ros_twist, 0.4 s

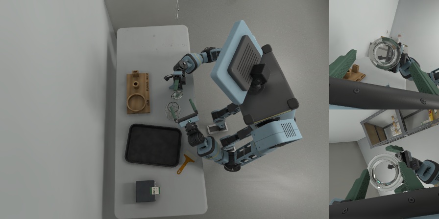R 454 -142 304, 39 88 26, -7 31 -95, 59. L 447 -64 306, 14 -98 16, -99 -14 3, 107. Base. Camera 649 393 1562, -8 -34 -94, -97 25 -1

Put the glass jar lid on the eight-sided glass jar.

right_twist: {linear: {x: 0.000, y: 0.000, z: 0.000}, angular: {x: 0.00, y: 0.00, z: 0.00}}
right_gripper: {position: 0.049}
left_twist: {linear: {x: 0.010, y: -0.092, z: 0.007}, angular: {x: 0.00, y: 0.00, z: 0.00}}
left_gripper: {position: 0.106}
cmd_vel: {linear: {x: 0.000, y: 0.000}, angular: {z: 0.000}}
